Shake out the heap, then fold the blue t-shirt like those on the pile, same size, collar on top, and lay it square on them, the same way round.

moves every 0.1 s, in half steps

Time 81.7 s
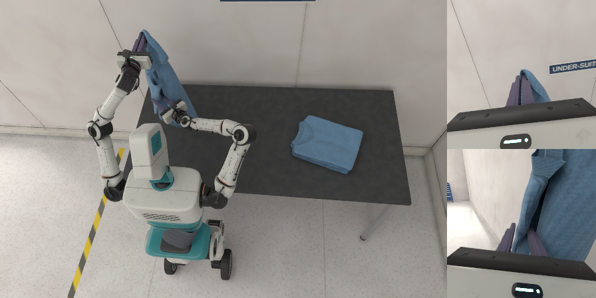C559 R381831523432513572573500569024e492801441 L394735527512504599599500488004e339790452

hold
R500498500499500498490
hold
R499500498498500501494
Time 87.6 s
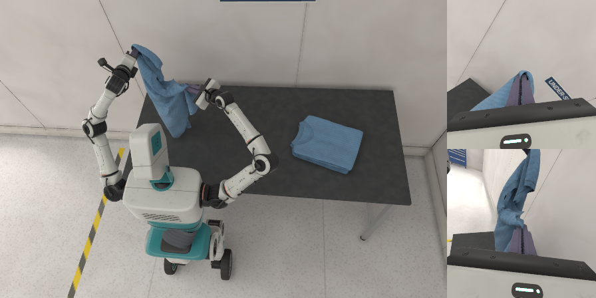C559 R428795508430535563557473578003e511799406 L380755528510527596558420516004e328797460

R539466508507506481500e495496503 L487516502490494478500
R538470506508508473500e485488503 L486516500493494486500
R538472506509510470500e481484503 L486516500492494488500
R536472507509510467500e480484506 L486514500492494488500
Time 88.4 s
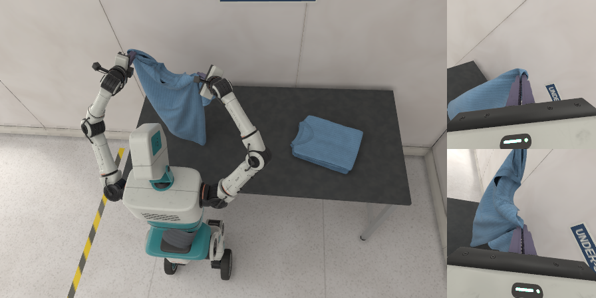C559 R445782511458551575548442566003e504793409 L374762529509536593535412530004e325800462

R534474508508510468500e477488513 L488512501492494488500
R533474509508508468500e477488513 L488512501492494488500
R533476509508508468500e477488513 L488512501494494487500
R533476509509510467500e479490512 L487510502494494487500
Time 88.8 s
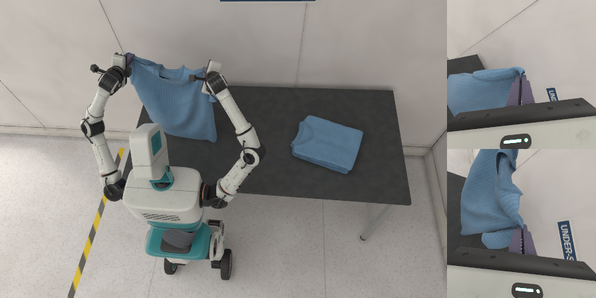C559 R453777513476554581535428559003e499791412 L371765529509540591525410537004e324801463

R531476511509510467500e479492512 L487508502494494487500
R528478510509510470500e482492512 L488508501494494487500
R526478509509510470500e483494511 L488508501492494488500
R524480511509510467500e483494511 L488508501491494487500e490496492
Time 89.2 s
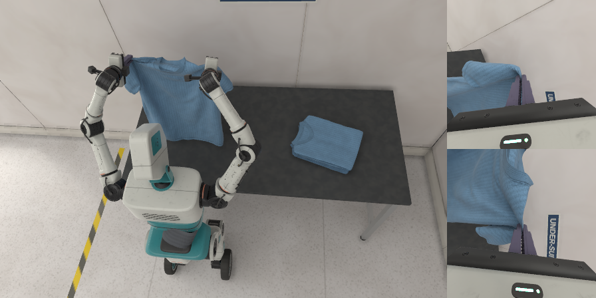C559 R459772515495552585520417552003e495789415 L368767529509544589515411542004e323801463

R524482511509510467500e484496513 L490506499494496487500e486494490
R520482508509508470500e489498512 L489504498495496489500e490496492
R511488505505506482500 L493502500496496493500e497498495
L498500501498498497500
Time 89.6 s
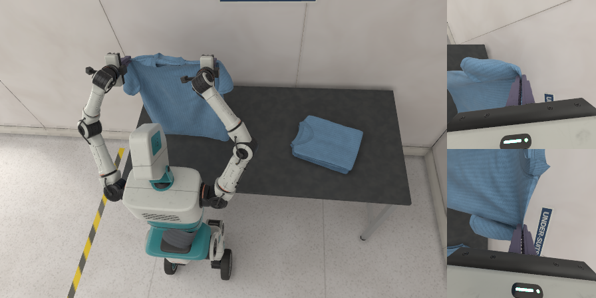C559 R463768517510547588506412546003e492788417 L366768529509547588506412547004e321800461

R503500501
hold
hold
hold
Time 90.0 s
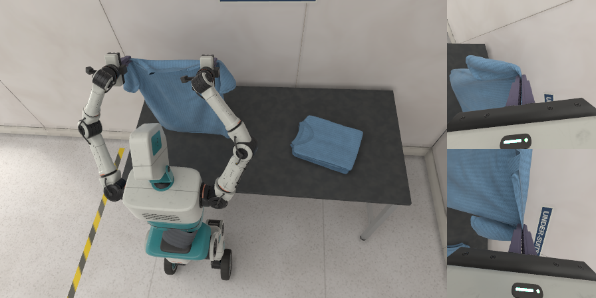C559 R463768517511547588506412546003e492788417 L366768529510547588505412547004e321800461

L499500498
hold
hold
hold
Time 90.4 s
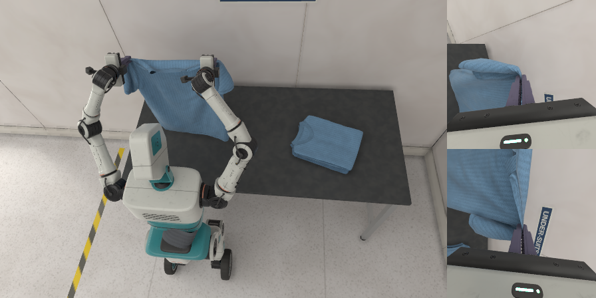C559 R463768517511547588506412546003e492788417 L366768529510547588505412547004e321800461

hold
hold
hold
hold
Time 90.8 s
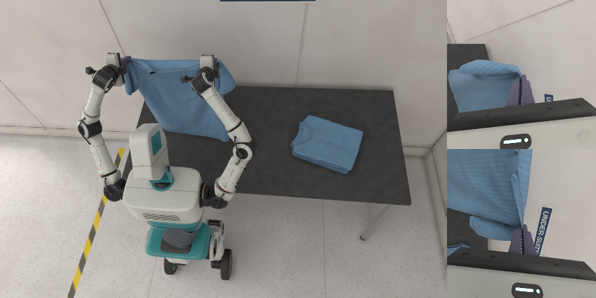C559 R463768517511547588506412546003e492788417 L366768529510547588505412547004e321800461

hold
hold
hold
hold
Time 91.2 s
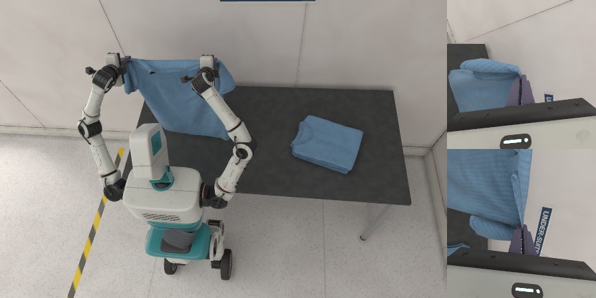C559 R463768517511547588506412546003e492788417 L366768529510547588505412547004e321800461

hold
hold
hold
hold
hold
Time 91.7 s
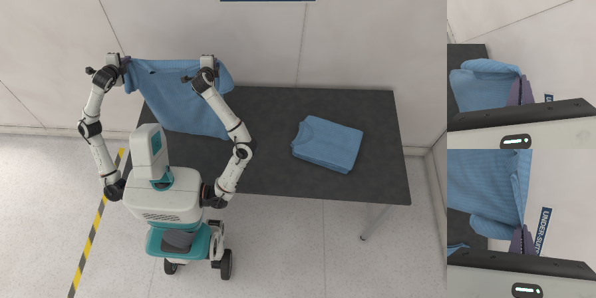C559 R463768517511547588506412546003e492788417 L366768529510547588505412547004e321800461

hold
hold
hold
hold
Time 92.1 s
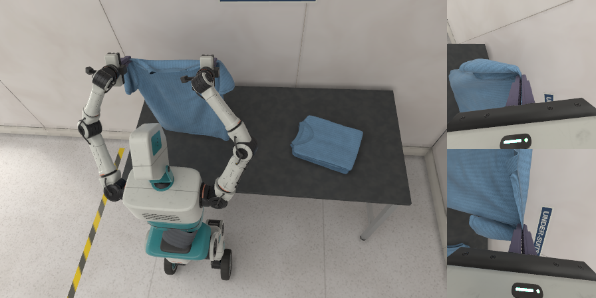C559 R463768517511547588506412546003e492788417 L366768529510547588505412547004e321800461

hold
hold
hold
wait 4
R499460484506498498500e493500507 L496460483506500498500
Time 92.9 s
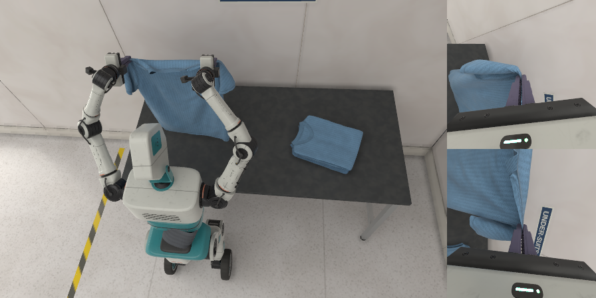C559 R463767517511546588506411546003e492788417 L366768529510547588505412547004e321800461

R498422468511498498500e483496514 L492422467513502498500
R498416465513500498500e475492509 L493414461516502499500
R498436479513500498500e484496506 L497436478513500498500
R503508515511500498500e528518510 L503508515509498499500
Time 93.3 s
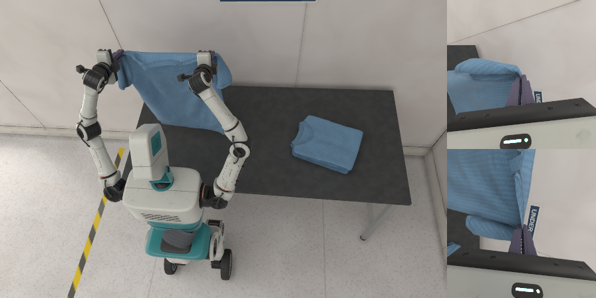C559 R463752511510538592504407537003e488787419 L365752523511538592504407537004e324794454

R508578548509500499500e569540514 L507578546507500500500
R508602559507500500500e573546512 L505604559506500498500
R501510509506500498500 L499514510506500498500
R493394447509500499500e456468491 L493398450509500499500
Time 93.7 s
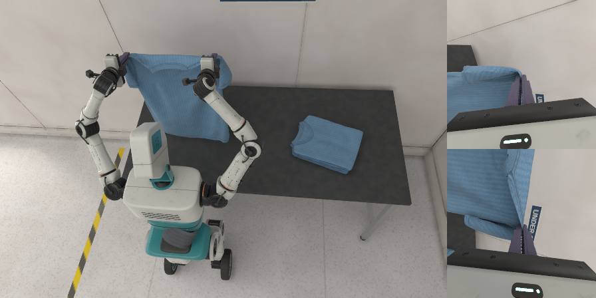C559 R464760518511532594503405532003e499794421 L366761530511533594504406533004e316803462

R493430454509500499500e479488502 L496430455509500499500
R503554519506500498500 L502550518507500500500
R510602565504500499500 L507600568504500499500
R503506522507500500500 L503504522506500498500
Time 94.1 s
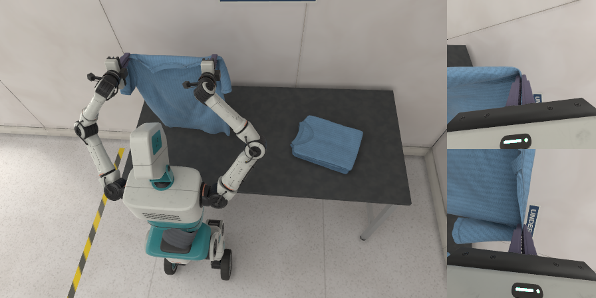C559 R464766521511528595503404528003e502797423 L366766533511528595503404528004e313806464

R493400454509500499500 L495400453509500499500
R494408444507500500500 L495408441509500499500
R497472485504500499500 L498470482506500501500
R501504516504500499500 L501504516503500501500
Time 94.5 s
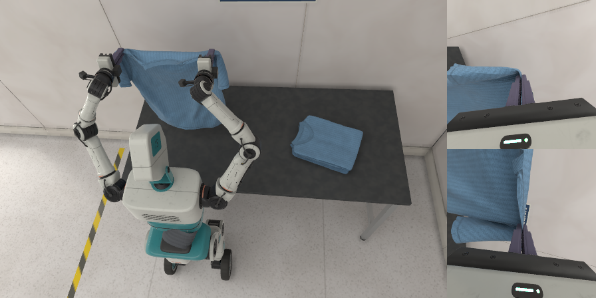C559 R463752514511523597502403523003e497792421 L365751525511523597503403522004e317799458

R503504522506500498500 L501506523504500499500
R506504556509500499500 L506504556509500499500
R514516611509500499500 L512516612511500498500
R518536654507500500500 L518536654509500499500
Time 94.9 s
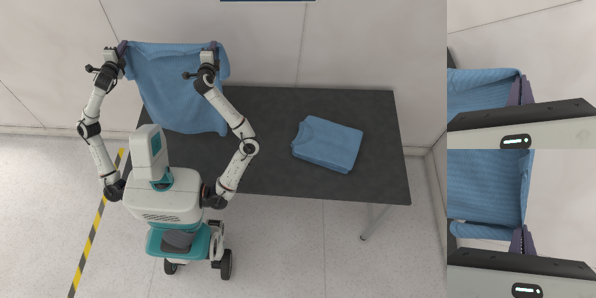C559 R465754531511517598502402517003e497795427 L367754542512517598502401517004e318804463

R518546661509500499500e481528568 L521544661509500499500
R515550653511500498500e476532569 L518550654512500499500
R516556650512500499500e469540573 L518558649512500499500
R516562650512500499500 L516562650511500498500
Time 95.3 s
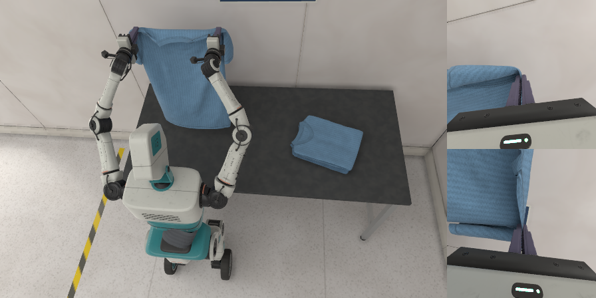C559 R469766566511511599501401511003e490802443 L371766577511511599501401511004e326813473

R517562645511500498500 L517562645511500498500
R515562624511500498500 L517564626512500499500
R512566600512500499500 L512568600512500499500
R507564553509500499500 L505564552
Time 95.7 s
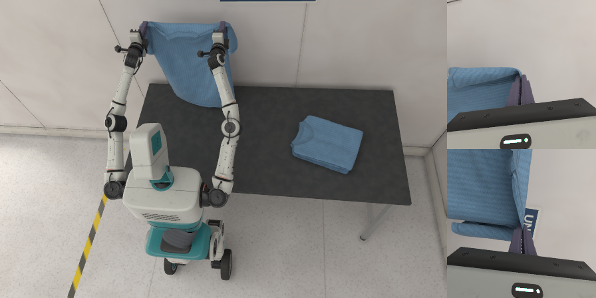C559 R472782591512505599500400505003e478813459 L375782602512505599501400505004e340820479

R501558502 L499558503
R498556461500500500500 L494556463500500500500
R493564442496500501500 L493564442496500501500
R492574433491500501500 L492576433491500501500e413544495
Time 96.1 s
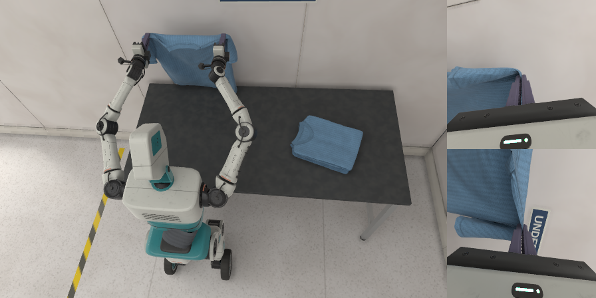C559 R471796583512505599500400505003e493816454 L374796594512506599501400506004e324832482

R491584417488500503500 L489586418488500501500e412540487
R491590403485500503500 L487590405487500502500
R492592397485500503500 L487592398485500503500
R490594398484500501500e557514448 L487594398482500502500
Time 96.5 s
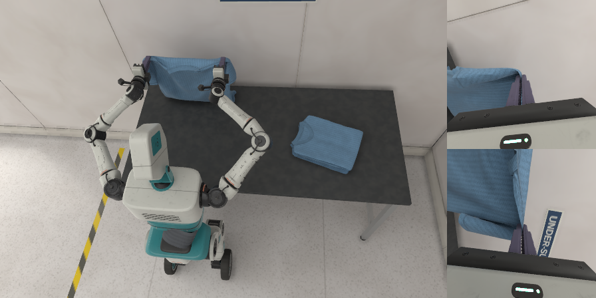C559 R469816561511515598502401515003e510820443 L371816573511515598502401515004e306841478

R490596398481500501500e547510452 L488596400481500501500
R490596398479500502500e541514456 L487598398479500502500
R490604398476502504500e535518462 L487602398476500504500
R491608400473502503500e529518468 L487606401473500503500e462516475
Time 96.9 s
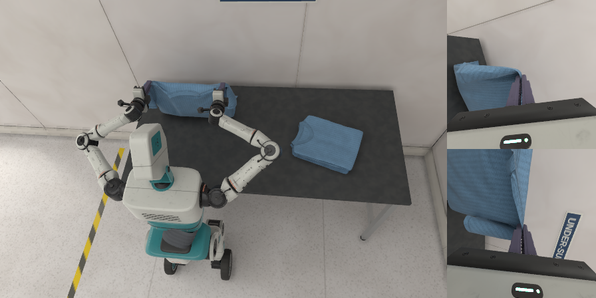C559 R466838539510529595503404529003e520824433 L368838550512529595504404529004e294848472

R491608403472500502500e524516472 L487608405473498503500e468514478
R491606410472500502500e519514478 L488606410472498504500e476514482
R493596421473502503500 L490598420472500504500e480512484
R495576438477502501500 L491574439478500503500e488510489
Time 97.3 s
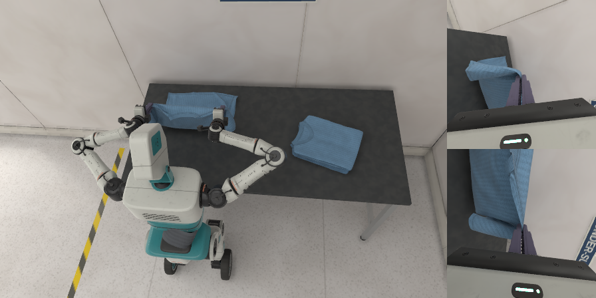C559 R464860520510546588505411546003e524828428 L366860531511546588506411546004e288851467

R498540468486500500500 L494538470487498502500
L497510492
hold
L500500500498500501500
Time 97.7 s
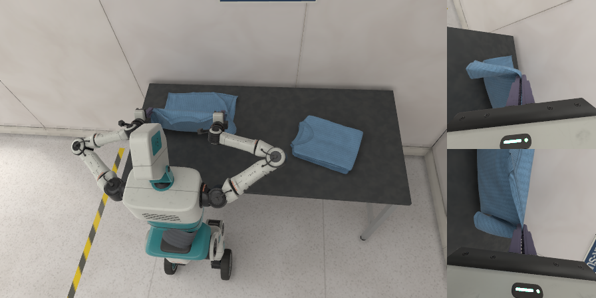C559 R464863518509550586505413550003e525829427 L366863529510550586506413549004e287852467

hold
hold
hold
hold
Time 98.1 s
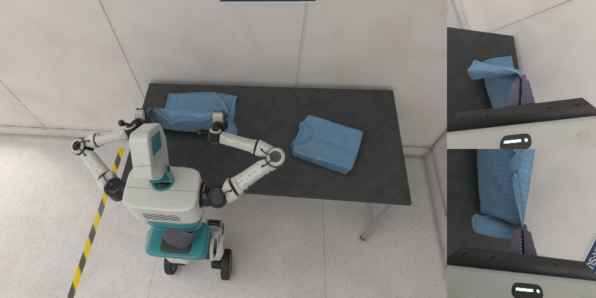C559 R464862518510550586505413550003e525828427 L366863529510550586506413550004e288852467

hold
hold
hold
hold
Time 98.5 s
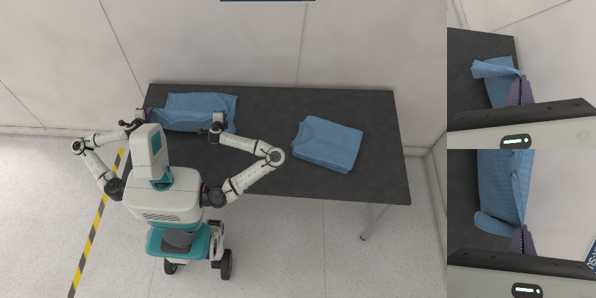C559 R464862518510550586505413550003e525828427 L366863529510550586506413550004e288852467

hold
hold
hold
hold
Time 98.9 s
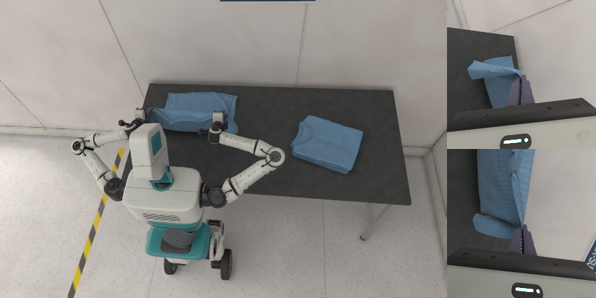C559 R464862518510550586505413550003e525828427 L366863529510550586506413550004e288852467

hold
hold
hold
hold
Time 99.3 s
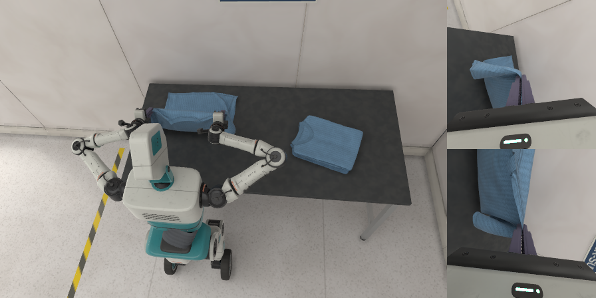C559 R464862518510550586505413550003e525828427 L366863529510550586506413550004e288852467

hold
hold
hold
hold
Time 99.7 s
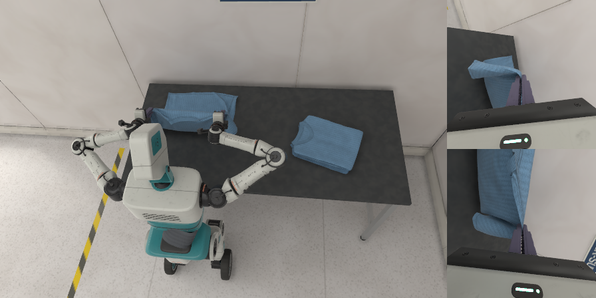C559 R464862518510550586505413550003e525828427 L366863529510550586506413550004e288852467

hold
hold
hold
hold
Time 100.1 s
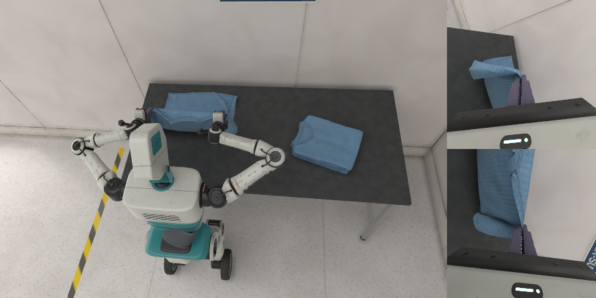C559 R464862518510550586505413550003e525828427 L366863529510550586506413550004e288852467

hold
hold
hold
hold
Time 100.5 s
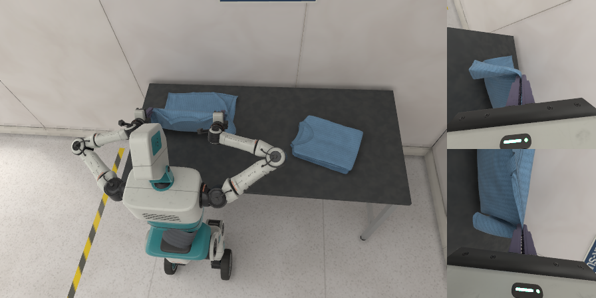C559 R464862518510550586505413550003e525828427 L366863529510550586506413550004e288852467

hold
hold
hold
hold
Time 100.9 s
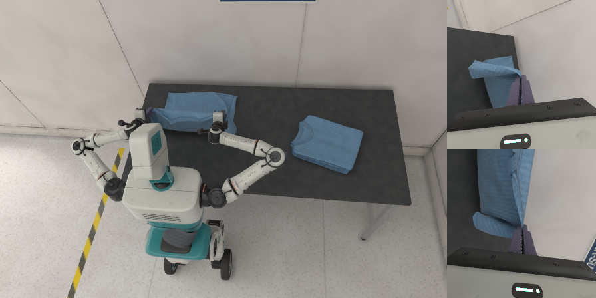C559 R464862518510550586505413550003e525828427 L366863529510550586506413550004e288852467

hold
hold
hold
hold
hold
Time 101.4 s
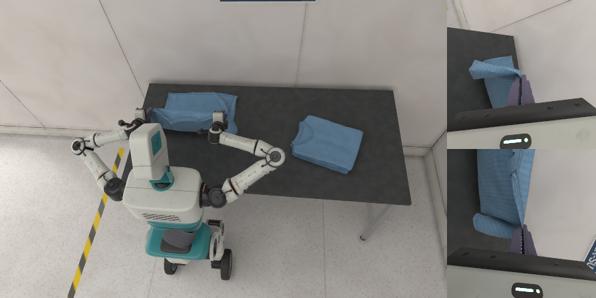C559 R464862518510550586505413550003e525828427 L366863529510550586506413550004e288852467

hold
hold
hold
hold
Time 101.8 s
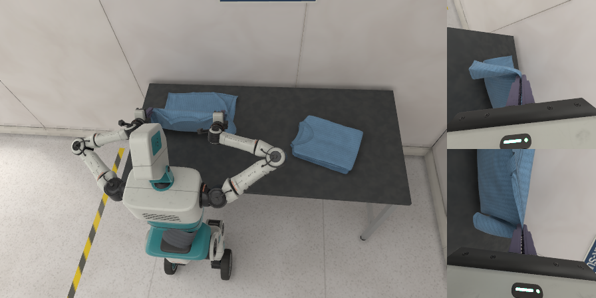C559 R464862518510550586505413550003e525828427 L366863529510550586506413550004e288852467

hold
hold
hold
hold
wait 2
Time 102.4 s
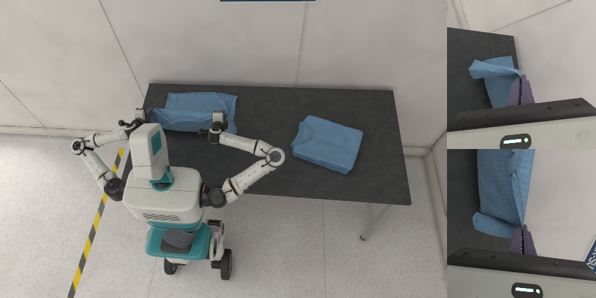C559 R464862518510550586505413550003e525828427 L366863529510550586506413550004e288852467

hold
hold
hold
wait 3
L501498502
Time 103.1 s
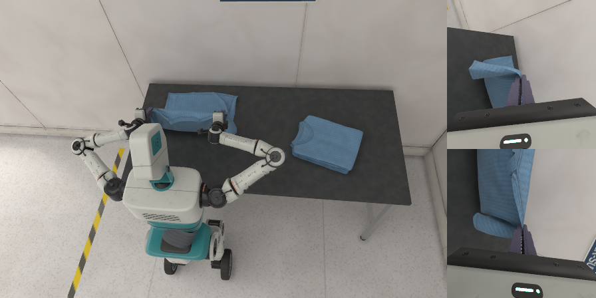C559 R464862518510550586505413550003e525828427 L366863529510550586506413550004e288852467

R501500502 L501498504 B499500500
R502500506 L501500504 B497500500
R500500507 L500500507 B496500500
R501500509 L501500509 B495500500
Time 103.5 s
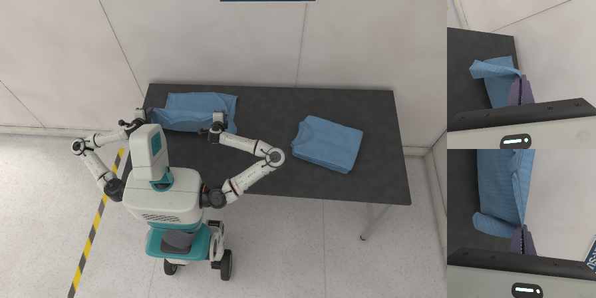C559 R464862518510550586505413550003e525829426 L366862529510550586506413550004e288852466

R502500513 L502500513 B494500500
R501500516 L503500515 B493500500
R501500516 L503500515 B491500500
R502500518 L502500518 B490500500
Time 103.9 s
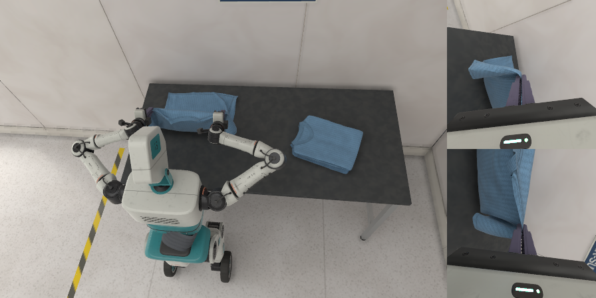C559 R464863518510550586505413550003e524829425 L366863530510550586506413550004e288852464

R502498518 L501498519 B490500500
R502498521 L502500521 B489500500
R502500525 L502500525 B488500500
R502500525 L502498525 B487500500
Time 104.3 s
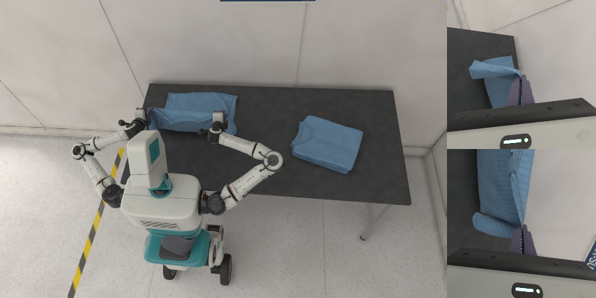C559 R464863518510550586505413550003e522829422 L366863529510550586506413550004e289853460

R503500527 L503500527 B486500500
R504498528 L504502528 B486500500
R504498528 L503500529 B485500500
R503500529e491494511 L503498529 B484500500
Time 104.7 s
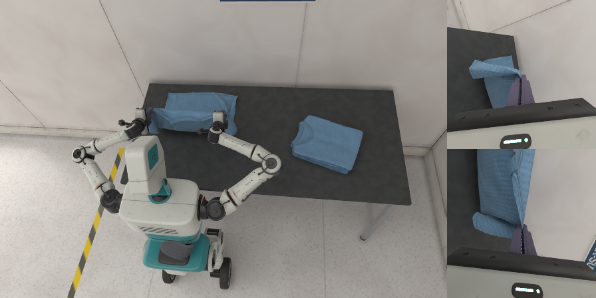C559 R464863518510550586505413550003e520829418 L366863530510550586506414550004e290854455

R501500531 L503498529 B484500500
R504498531 L504498531 B484500500
R505500533 L503500534 B484500499
R504500531 L502500532e509498506 B484500499
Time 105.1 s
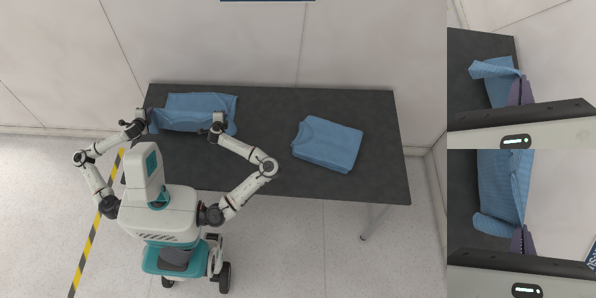C559 R464863518510550586505413550003e517828414 L366863530510550586506414550004e292854450

R504500531 L504500531e509496506 B483500500
R504500531 L504498531e509496506 B483500500
R504498531 L502498532 B484500500
R504498531 L504500531 B484500500
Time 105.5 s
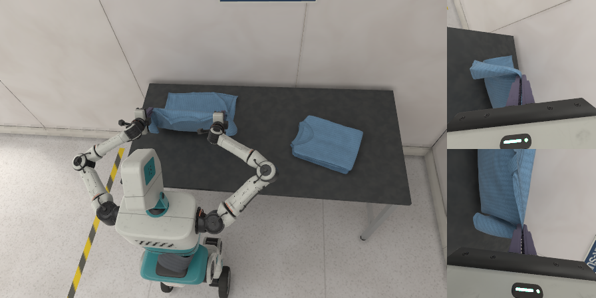C559 R464862518510550586505413550003e514829410 L366862529510550586506413550004e294853444

R502500532 L504502531 B484500500
R503500529 L503500529 B484500500
R503500529 L503500529 B485500500
R504500528 L502500528 B486500500
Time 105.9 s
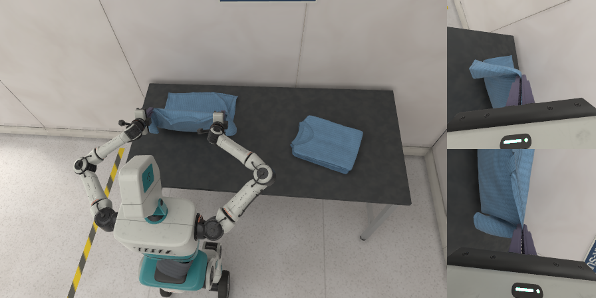C559 R464863518510550586505413550003e510829406 L366863529510550586506414550004e296854439

R503500527 L503500527 B486500500
R502500525 L502498525 B487500500
R504498524 L501498523 B488500500
R503498522e489494509 L503498522 B489500500
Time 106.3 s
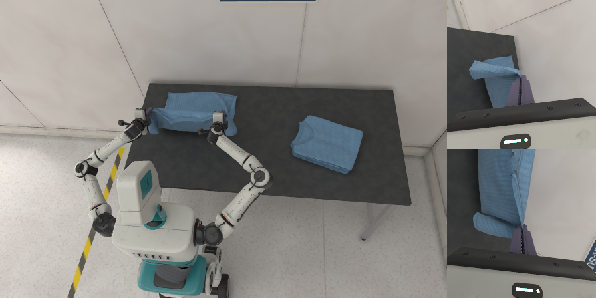C559 R464862518510550586505413550003e507830404 L366863529510550586506413550004e298854435

R502500521 L504500521 B489500500
R502498518 L502500518 B490500500
R501500516 L501500516 B491500500
R503500515 L501500516 B493500500
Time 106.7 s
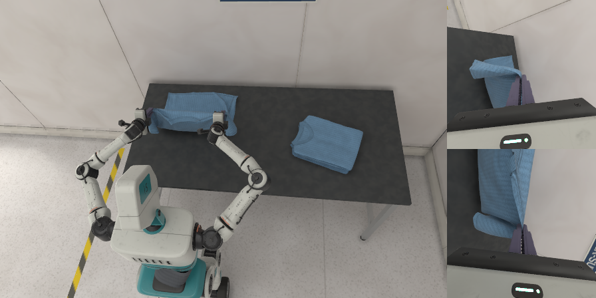C559 R464862517510550586505413550003e505829401 L366863529510550586506413550004e300853432

R502500513 L502500513 B494500500
R502500511 L499498510 B495500500
R500500507 L500498507 B496500500
R501498504 B497500500
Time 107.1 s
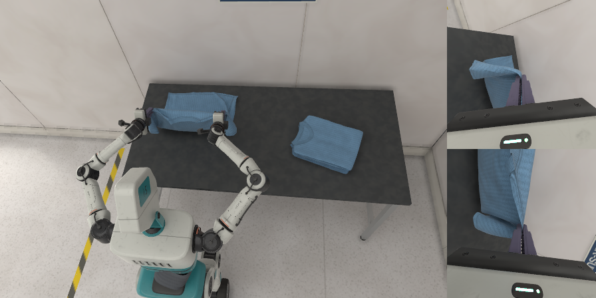C559 R464863517510550586505413550003e503830400 L366862529510550586506413550004e301853430

L499500503
R501500502
hold
hold
